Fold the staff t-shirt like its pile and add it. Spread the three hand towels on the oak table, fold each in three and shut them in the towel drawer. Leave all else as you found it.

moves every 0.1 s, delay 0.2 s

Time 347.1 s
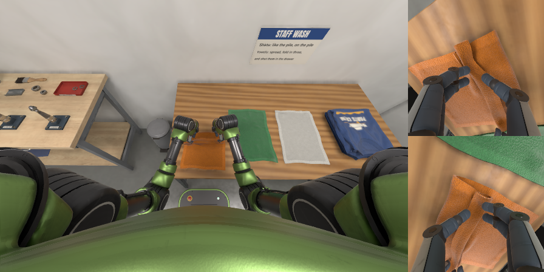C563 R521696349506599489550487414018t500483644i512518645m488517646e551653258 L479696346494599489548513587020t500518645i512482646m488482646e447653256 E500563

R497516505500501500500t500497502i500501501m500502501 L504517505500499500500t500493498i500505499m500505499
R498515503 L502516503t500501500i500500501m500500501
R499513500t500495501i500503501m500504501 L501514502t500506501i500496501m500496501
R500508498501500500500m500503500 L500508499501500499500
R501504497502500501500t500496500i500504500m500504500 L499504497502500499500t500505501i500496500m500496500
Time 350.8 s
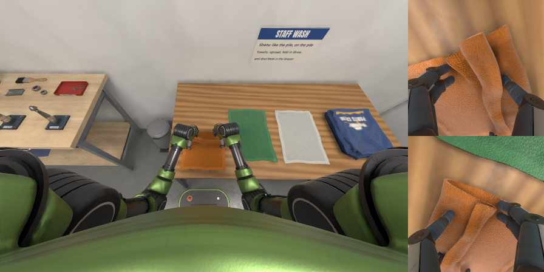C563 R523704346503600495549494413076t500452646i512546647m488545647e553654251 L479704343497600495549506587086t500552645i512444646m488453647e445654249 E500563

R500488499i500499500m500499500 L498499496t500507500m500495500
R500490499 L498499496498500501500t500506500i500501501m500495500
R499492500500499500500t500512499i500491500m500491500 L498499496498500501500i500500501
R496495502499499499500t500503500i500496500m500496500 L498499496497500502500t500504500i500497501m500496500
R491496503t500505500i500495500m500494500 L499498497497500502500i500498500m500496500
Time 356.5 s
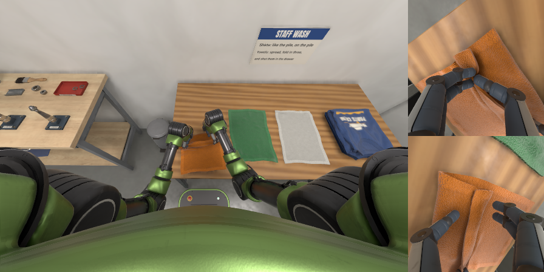C563 R511700347518595473552467421059t500461645i512538646m488537646e544651269 L470701337491598484549518585000t500504637i512492641m488490642e445654248 E500563

L502499502502500499500t500503503i500498502m500501501
L502499502502500499500t500504503i500497502m500500501
L502499502502500499500t500498500i500502500m500503500
L502500502502500499500t500495499i500504499m500505499
L502500501502500498500t500488495i500510497m500510497
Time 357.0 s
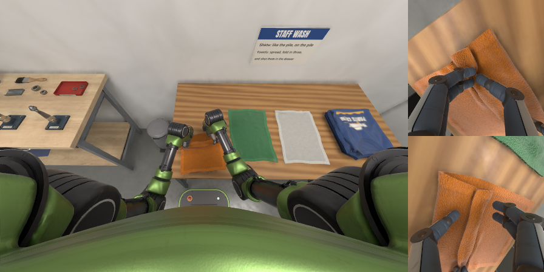C563 R511700347518595473552468421059t500461645i512538646m488537646e544651269 L471701339492599487549515586000t500508642i512491644m488491644e445654248 E500563

L501500501503500498500t500487494i500511496m500511496
L500499500504500498500t500487493i500511495m500511495
L500499499504500498500i500511496m500511495
L500499498504500498500t500488494
Lm500511495
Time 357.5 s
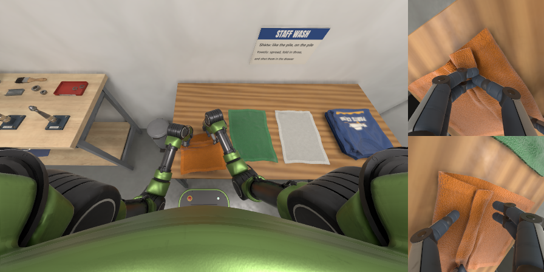C563 R511700347518595473552467421059t500461645i512538646m488537646e544651269 L471701339494599490550511586000t500502640i512496643m488496643e444654246 E500563

L500500499i500511495
Lt500487493m500512494
Lm500512495
hold
Li500512494m500512494
Lm500512494
hold
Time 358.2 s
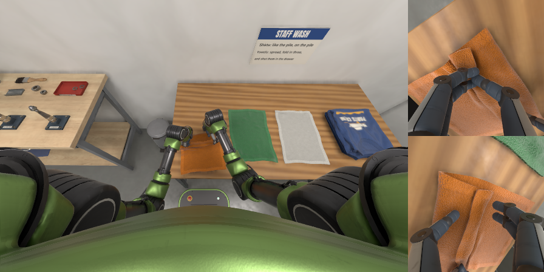C563 R511700347518595473552468421059t500461645i512538646m488537646e544651270 L471701339496600494550507586000t500501640i512497643m488497644e444654244 E500563

hold
R501497499 L500497499t500489494i500510495m500511495
R501494499t500501500i500499500m500499500 L500495499t500498499i500503499m500503498
R500493499501500500500m500499500 L500492500t500508504i500494502m500494502
R500494500502500501500 L500490501t500513505i500490503m500490503
R500496501503501502500t500504500i500497500m500497500 L500490502t500513504i500489502m500489502
R501498503504501502500t500503500i500497500m500497500 L500491503t500508502i500493501m500493501
R501499505504502503500t500505500i500496500m500496500 L499494505499498500500t500507500i500493500m500493500
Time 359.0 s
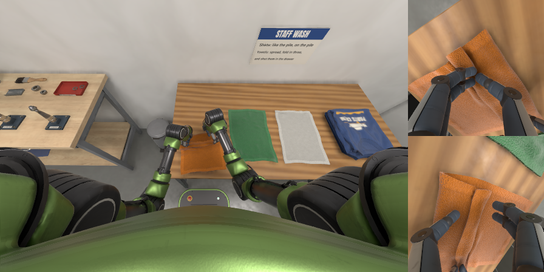C563 R511698347517595474552469421058t500462645i512537647m488537647e544651269 L471699340496600494550507586003t500510645i512490646m488491646e444654245 E500563

R501499508505502503500t500512498i500491499m500491499 L498497508499497500500t500504500m500496500
R501499511505502503500t500502500i500498500m500498500 L497499510499496500500t500505500i500494500m500494500
R501499512506502503500t500507499i500493499m500493499 L496499512499496501500t500504500
R501500514506502503500t500498501i500500501m500500501 L494499514499496501500t500505500i500495500m500495500
R501500514506502503500t500500501i500498501m500498501 L493499514499496501500t500504500m500496500
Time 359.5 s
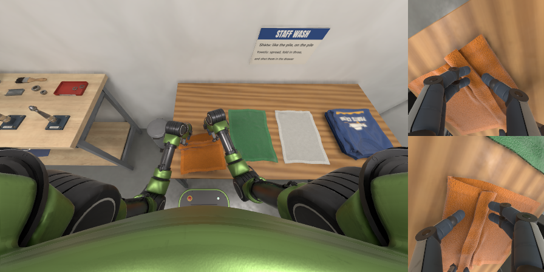C563 R511698351513597480551476418043t500470645i512530646m488530646e545651268 L470697343496600493547508588021t500520645i512481646m488481646e444654248 E500563

R501500514505502503500t500502500i500498500m500498500 L493499514499496501500t500505500i500496500m500495500
R501499514505502503500t500502500i500497500m500497500 L493499513t500504500i500496500m500496500
R501499513505502503500t500505499i500496499m500496499 L494501511500497500500
R501500512505502503500t500499500i500499500m500499500 L494502509500498500500
R501502510504501502500t500499500 L495505506
